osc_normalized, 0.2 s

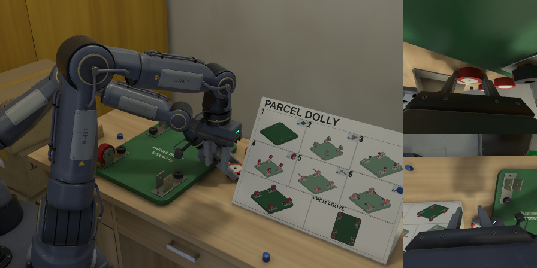R 423 -339 885, 0 0 -100, -8 100 0, 36. L 564 -305 772, 30 -62 -72, 90 44 0, 54. Base. Camera -411 -912 1550, 70 52 -50, 59 -81 -2

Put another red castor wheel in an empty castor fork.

[0.000, 0.000, 0.000, 0.000, 0.000, 0.000, 0.35, 0.000, 0.022, 0.100, -0.020, 0.023, 0.028, 0.19, 0.000, 0.000, 0.000]
